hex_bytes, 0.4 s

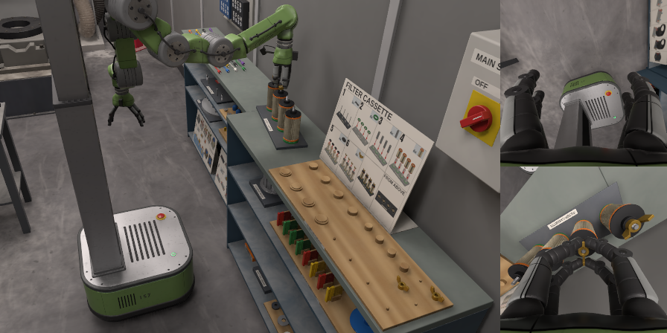R 142 698 1577, 0 100 0, 25 0 97, 0, tips 19 -7 146, 18 8 147, -18 7 146, -18 -8 146. L -548 1015 1817, 0 100 0, 100 0 0, 126, tips 18 74 147, 18 -74 147, -18 -74 147, -18 74 147. Base. Camera 1622, 2 57 82, 100 -3 0

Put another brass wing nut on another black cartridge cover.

8047FD7F9800800800FD78007648478008CA8578008C585B80073185F800800800800800800000800800800800800800800800800800800800800800800
